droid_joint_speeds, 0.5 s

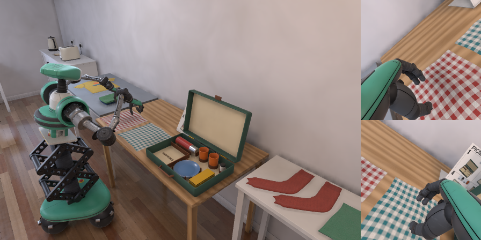R joints 43 67 -7 128 68 -91 42, 479 -275 196, -1 12 -99, 100 -1 -1, 44, tips 15 18 124, 24 76 125, 6 77 126, -10 40 66, -21 40 60. L joints 113 48 -93 118 71 -65 63, 516 53 155, -5 -13 -99, -96 26 1, 44, tips 15 -17 124, 24 -76 125, 6 -77 125, -10 -40 66, -21 -39 60. Torso joints 172. Base. Camera -277 -1731 973, 56 69 -47, 77 -63 -1

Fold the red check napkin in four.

[0.40, -0.55, -0.78, -0.03, -0.66, -0.18, 0.27, 0.54, 0.000, 0.000, 0.000, 0.000, 0.000, 0.000, 0.000, 0.000, 0.000, 0.000, 0.000, 0.000, 0.000, 0.000, 0.000, -0.05, 0.15, -0.08, 0.09, -0.23, -0.11, 0.16, 0.55, 0.000, 0.000, 0.000, 0.000, 0.000, 0.000, 0.000, 0.000, 0.000, 0.000, 0.000, 0.000, 0.000, 0.000, 0.000, 0.000, 0.000, -0.001, 0.000]
